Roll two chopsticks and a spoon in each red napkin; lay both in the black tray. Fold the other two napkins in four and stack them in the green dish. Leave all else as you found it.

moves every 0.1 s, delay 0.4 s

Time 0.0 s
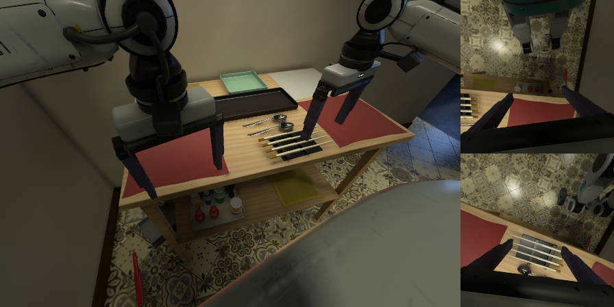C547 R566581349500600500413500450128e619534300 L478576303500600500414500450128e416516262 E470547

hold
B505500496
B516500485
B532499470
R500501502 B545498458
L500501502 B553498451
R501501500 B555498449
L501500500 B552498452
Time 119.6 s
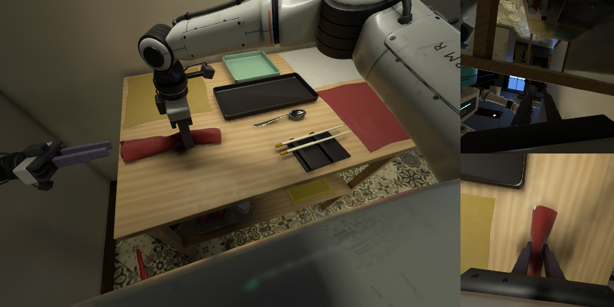C554 R469606336500600500530500405029e540520319 L416599325595503530471534589025e381554250 E483554

hold
hold
hold
hold
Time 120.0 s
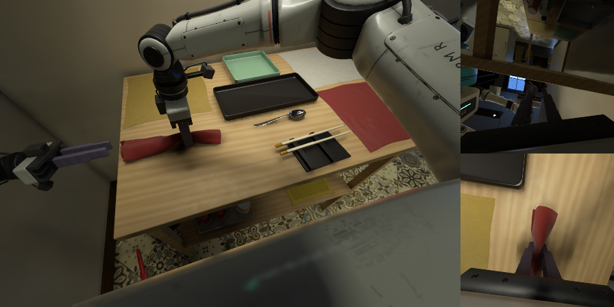C554 R469606336500600500530500405020e540520319 L416599325595503530471534589025e381554250 E483554

R500500500500500500503
hold
hold
hold
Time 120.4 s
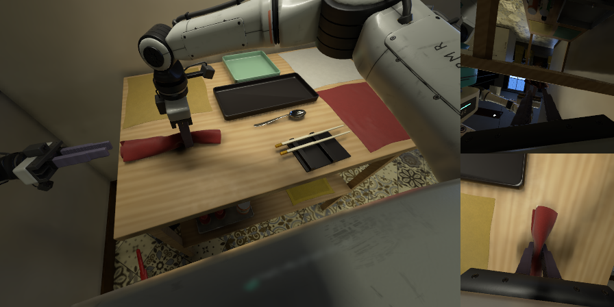C554 R469606336500600500530500405020e540520319 L416599325595503530471534589025e381554250 E483554

hold
hold
hold
R500500500500500500497
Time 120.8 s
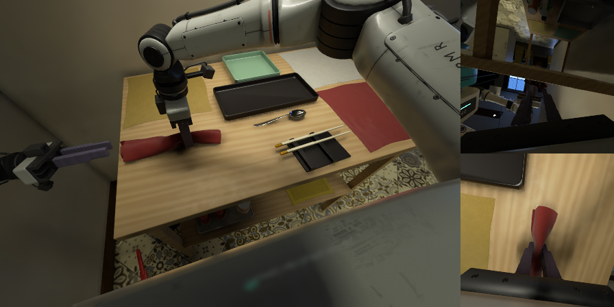C554 R469606336500600500530500405020e540520319 L416599325595503530471534589025e381554250 E483554

hold
hold
R500500500500500500490
hold
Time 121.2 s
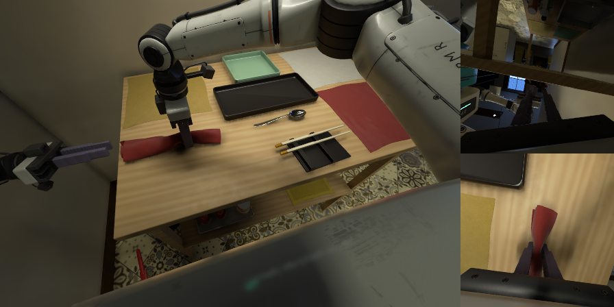C554 R469606336500600500530500405023e540520319 L416599325595503530471534589025e381554250 E483554

hold
hold
hold
R500500500500500500507
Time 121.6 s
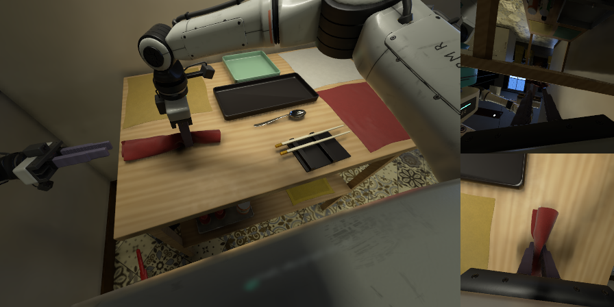C554 R469606336500600500530500405017e540520319 L416599325595503530471534589025e381554250 E483554

hold
hold
hold
hold
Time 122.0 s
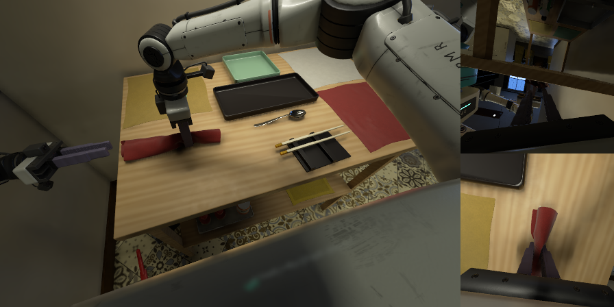C554 R469606336500600500530500405017e540520319 L416599325595503530471534589025e381554250 E483554

hold
hold
hold
R500500500500500500490
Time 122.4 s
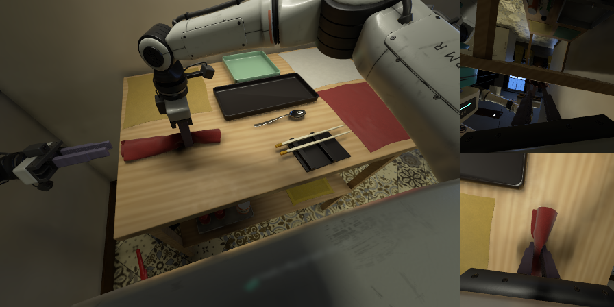C554 R469606336500600500530500405017e540520319 L416599325595503530471534589025e381554250 E483554

hold
hold
R500500500500500500492
R500500500500500500492
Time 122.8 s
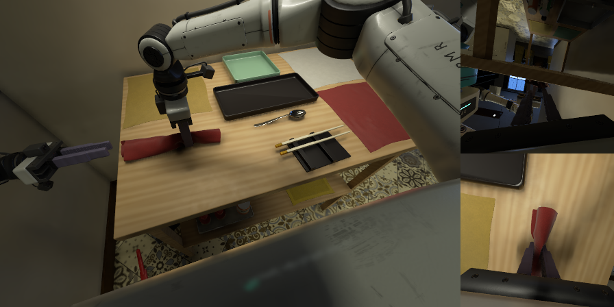C554 R469606336500600500530500405017e540520319 L416599325595503530471534589025e381554250 E483554

R500500500500500500492
hold
hold
hold
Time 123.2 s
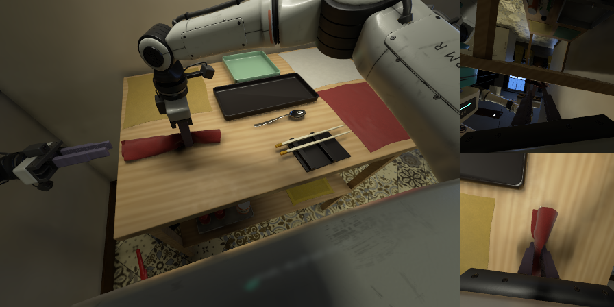C554 R469606336500600500530500405015e540520319 L416599325595503530471534589025e381554250 E483554

hold
hold
hold
hold
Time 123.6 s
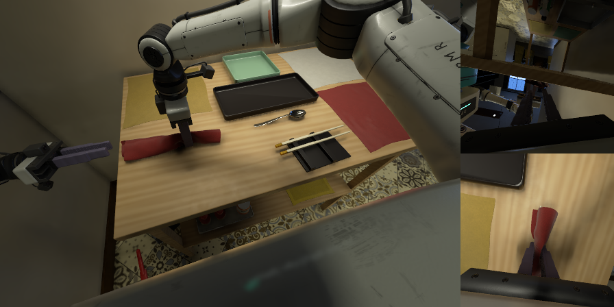C554 R469606336500600500530501405015e540520319 L416599325595503530471534589025e381554250 E483554

R500498500
R500496500
R500495500
R500494500499500500500
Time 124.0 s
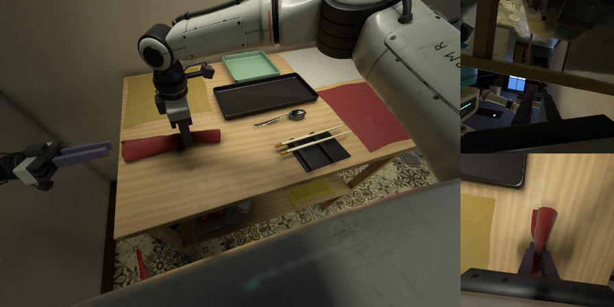C554 R469606336500600500530501405015e540520319 L416599325595503530471534589025e381554250 E483554

R500493500
R500493500
R500494500
R500494500
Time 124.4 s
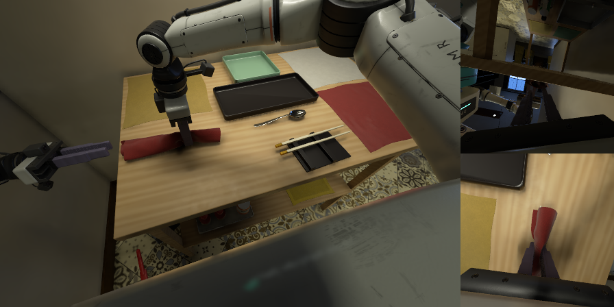C554 R469604336500600500530500405015e540519319 L416599325595503530471534589025e381554250 E483554

R500494500
R500493500
R500493500
R500494500
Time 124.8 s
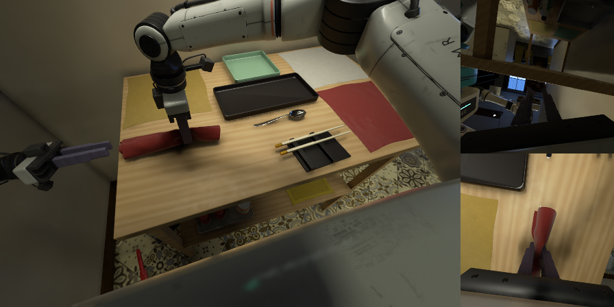C554 R469601336500600500530500405015e540518319 L416599325595503530471534589025e381554250 E483554

R500495500
R500496500
R500497500
hold
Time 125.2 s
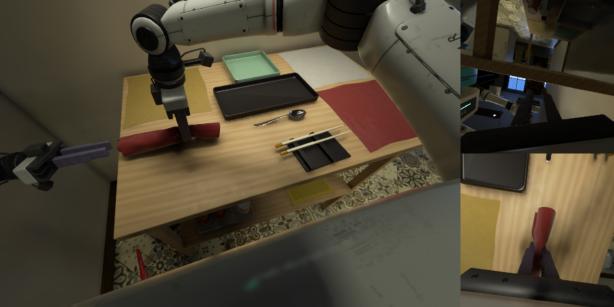C554 R469599336500600500530500405015e540517318 L416599325595503530471534589025e381554250 E483554

hold
hold
R501496501
R502492502
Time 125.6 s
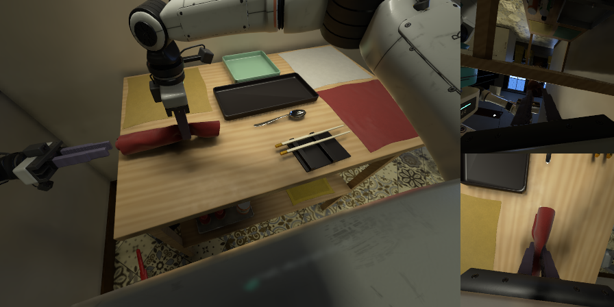C554 R469597336500600500530500405015e540516318 L416599325595503530471534589025e381554250 E483554

R503485504e501490498
R504481505
R506480507
R509482508
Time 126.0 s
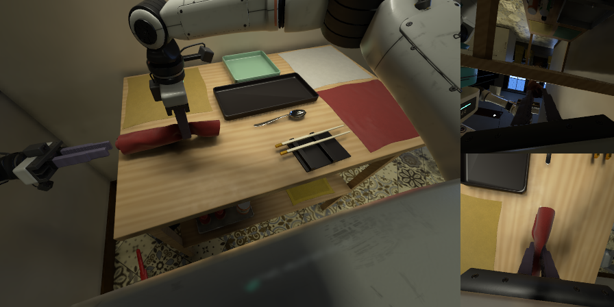C554 R469596337500600500530500405015e541516318 L416599325595503530471534589025e381554250 E483554

R511485510
R512488512501501500500
R513491513502501500500
R514494514502500500500
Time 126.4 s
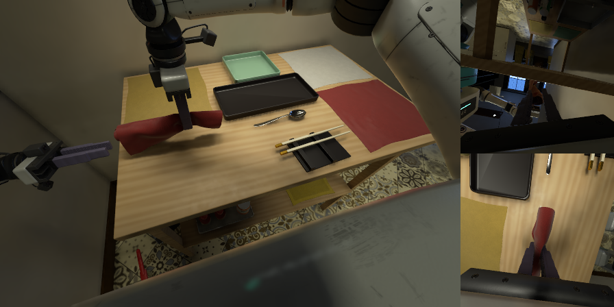C554 R472588339500600500530500405015e543512318 L416599325595503530471534589025e381554250 E483554

R516497516502500500500
R518499517502500501500e515498502
R519500517502500501500e516497501
R519499517
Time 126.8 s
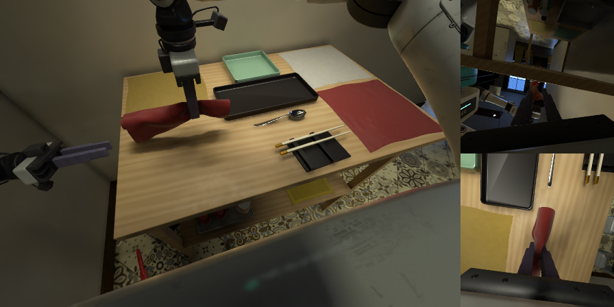C554 R477584344500600501529501404015e547510318 L416599325595503530471534589025e381554250 E483554

R518500516502500500500
R518500517
R519500517502500500500
R518500517502500501500
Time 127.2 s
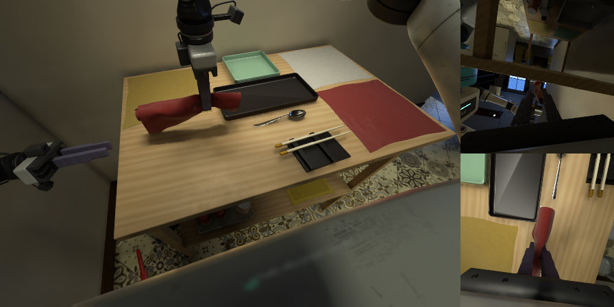C554 R485583352499600504529504405015e554510319 L416599325595503530471534589025e381555250 E483554

R518500516502500501500
R518500516502500500500e512499499
R518499517502500500500e510498499
R518499517502500501500e512500499
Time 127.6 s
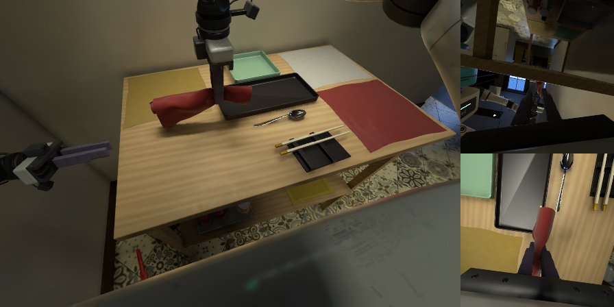C554 R492583359498600507529507405015e559511319 L416599325595503530471534589025e381555250 E483554

R519500517502500501500
R519500517502500500500
R518499517502500500500
R518499517502500501500
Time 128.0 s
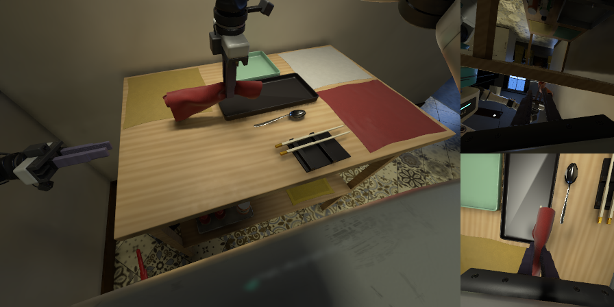C554 R501584367497599510529510405015e566511319 L416599325595503530471534589025e381555250 E483554

R518500517502500501500
R518500517502500500500
R518499517502500500500
R518499517502500501500e508501499
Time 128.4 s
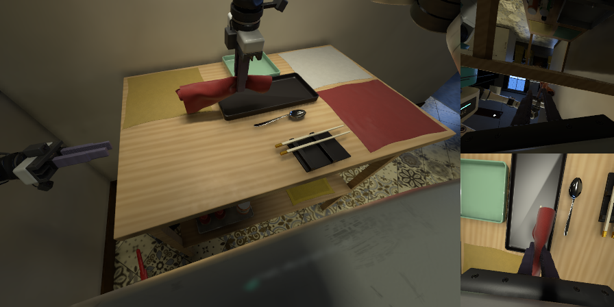C554 R508583373497599512529513405015e569512319 L416599325595503530471534589025e381555250 E483554

R519500517502500501500e507500499
R518500517502500501500
R518500516502500500500
R518500517502500500500
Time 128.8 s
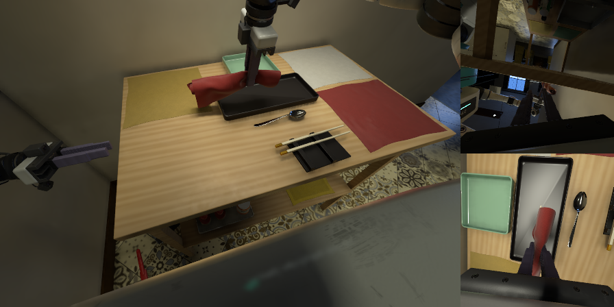C554 R517583382495599515529516406015e574514319 L416599325595503530471534589025e381555250 E483554

R518500517502500501500
R518501517503500501500
R517503516
R517506516502501500500
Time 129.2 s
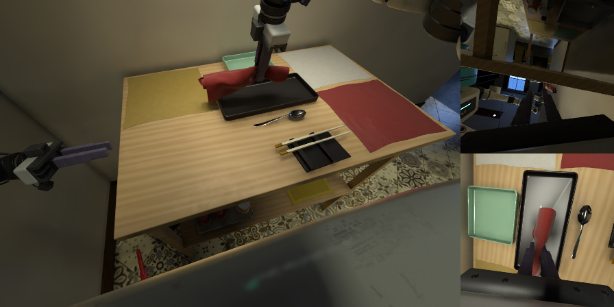C554 R524584388495598517529518406015e575515319 L416599325595503530471534589025e381555250 E483554

R516508516
R516508516501500500500
R514510515
R512511514502500501500
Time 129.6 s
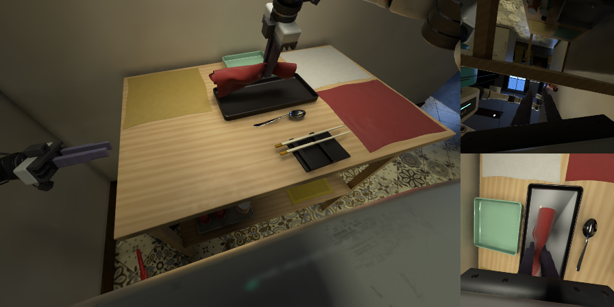C554 R533585396494598521529522407015e577518319 L416599325595503530471534589025e381555250 E483554

R508509510
R506504506
R502502502
Re498497501
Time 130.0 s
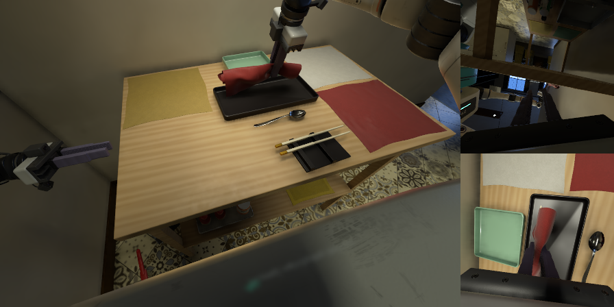C554 R538589402494598521529522407015e576521320 L416599325595503530471534589025e381555250 E483554

hold
hold
hold
hold
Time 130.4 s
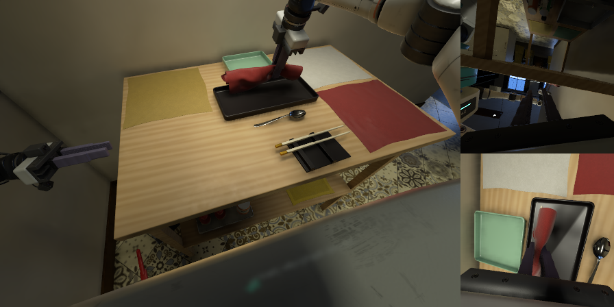C554 R540591404493597522529524407015e575523320 L416599325595503530471534589025e381555250 E483554

hold
R500499500
R500499501
R500500503
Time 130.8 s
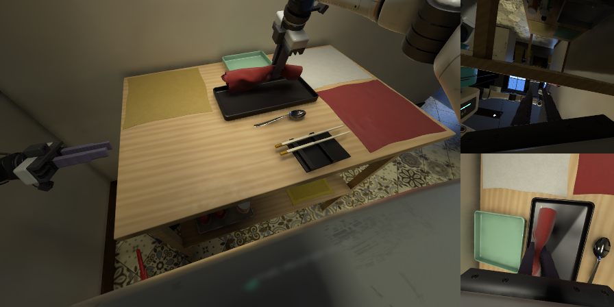C554 R540591404493597523529524407015e575523320 L416599325595503530471534589025e381555250 E483554

R499501504
R498501505
R498501506
R499502506
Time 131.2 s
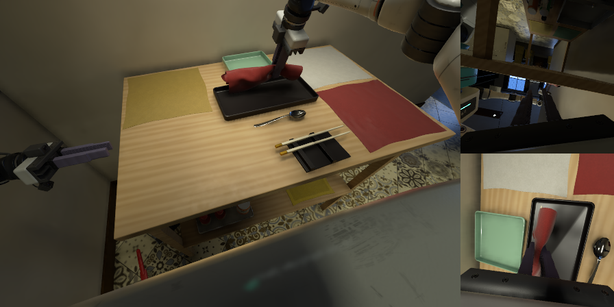C554 R540591405493597523529524407015e574523321 L416599325595503530471534589025e381555250 E483554

R500504505
R499505503
R500506501
R500506499
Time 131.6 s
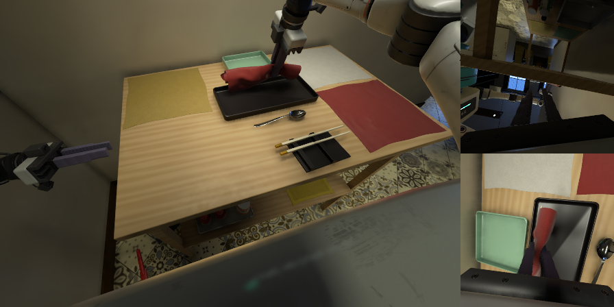C554 R540592407493597522529523407015e571524321 L416599325595503530471534589025e381555250 E483554

R501507498
R501507497500499500500
R501506496
R501506496
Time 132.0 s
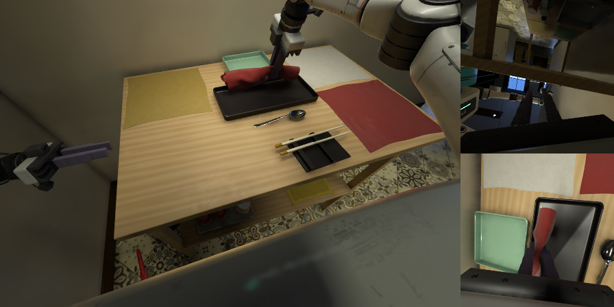C554 R539594408493597523529524407015e569526322 L416599325595503530471534589025e381555250 E483554

R501506496
R501506496
R501506496
R502506496
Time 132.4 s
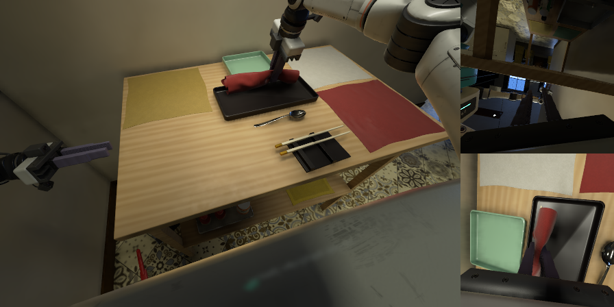C554 R540597407493597523530524407015e572527321 L416599325595503530471534589025e381555250 E483554

R502506496
R501506496
R501506496
R501506497
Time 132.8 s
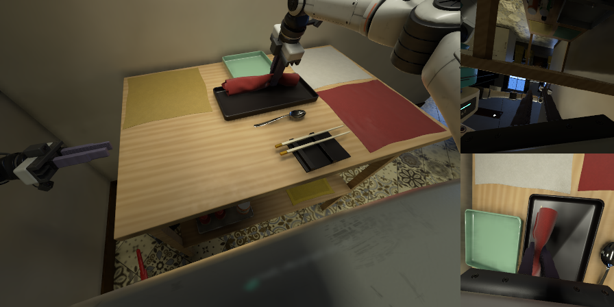C554 R540600405493597523529524407015e574527321 L416599325595503530471534589025e381555250 E483554

R501504498
R500502499
R500501499
hold
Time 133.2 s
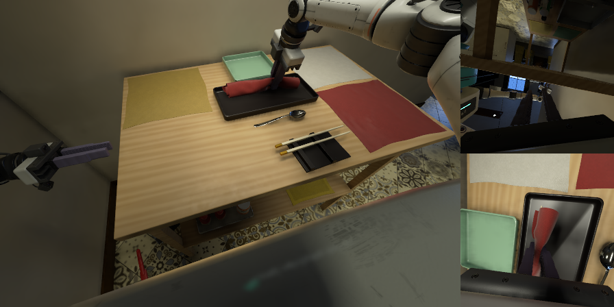C554 R541603403493597523529524407015e577528321 L416599325595503530471534589025e381555250 E483554

hold
hold
R500500501498501499510
R499500502497501499500
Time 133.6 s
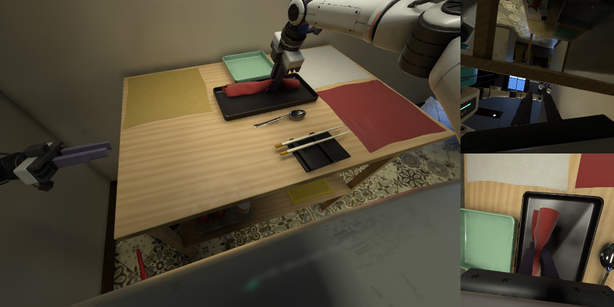C554 R541604403493597523529524407015e578529320 L416599325595503530471534589025e381555250 E483554

hold
R500500501499500500517
R500500501
R500500501500500500508
